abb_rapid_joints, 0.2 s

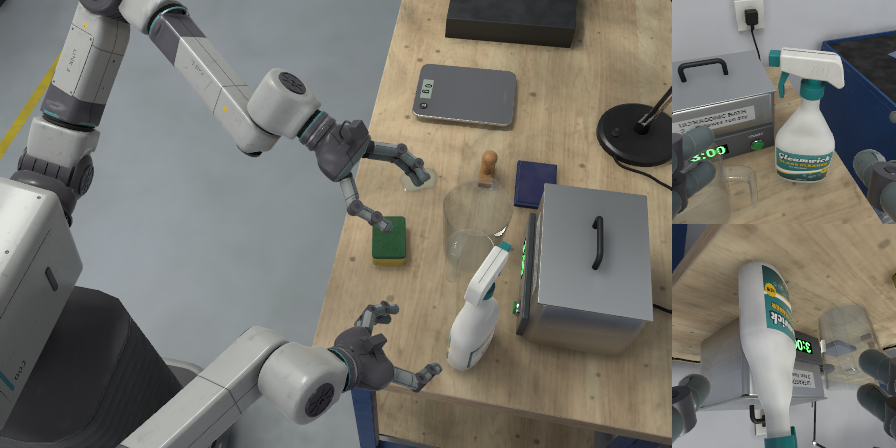R joints 130 22 -107 87 103 -35 -71, 778 58 178, 48 61 -63, -75 66 7, 89, tips 0 -54 146, 12 53 147, -12 53 147. L joints -4 134 26 116 77 -20 146, 734 240 283, 83 -31 -46, -36 -93 -3, 84, tips 0 51 146, 12 -50 147, -12 -50 147. Torso joints 153. Camera 823 -328 1070, -19 53 -83, 97 22 -8
T_ROB_R: MoveAbsJ [129.9,22.5,-107.1,86.6,102.8,-34.6,-71.1], vmax, fine, tool0;
T_ROB_R: g_MoveTo 89.2;
T_ROB_R: Set_thumb [0.0,-53.7,145.6];
T_ROB_R: Set_index [11.5,52.7,146.9];
T_ROB_R: Set_middle [-11.5,52.7,146.9];
T_ROB_L: MoveAbsJ [-4.1,133.7,26.5,116.2,76.7,-20.3,146.2], vmax, fine, tool0;
T_ROB_L: g_MoveTo 83.9;
T_ROB_L: Set_thumb [0.0,51.2,145.7];
T_ROB_L: Set_index [11.5,-49.8,147.0];
T_ROB_L: Set_middle [-11.5,-49.8,147.0];
Set_torso [153.0];

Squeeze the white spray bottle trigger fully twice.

T_ROB_R: MoveAbsJ [123.6,22.9,-104.0,82.9,103.2,-29.4,-82.2], vmax, fine, tool0;
T_ROB_R: g_MoveTo 89.5;
T_ROB_R: Set_thumb [0.0,-53.8,145.5];
T_ROB_R: Set_index [11.5,53.0,146.9];
T_ROB_R: Set_middle [-11.5,53.0,146.9];
T_ROB_L: MoveAbsJ [-20.3,128.7,37.7,111.4,48.8,-19.2,161.4], vmax, fine, tool0;
T_ROB_L: g_MoveTo 84.2;
T_ROB_L: Set_thumb [0.0,51.3,145.6];
T_ROB_L: Set_index [11.5,-50.2,146.9];
T_ROB_L: Set_middle [-11.5,-50.2,146.9];
Set_torso [151.6];
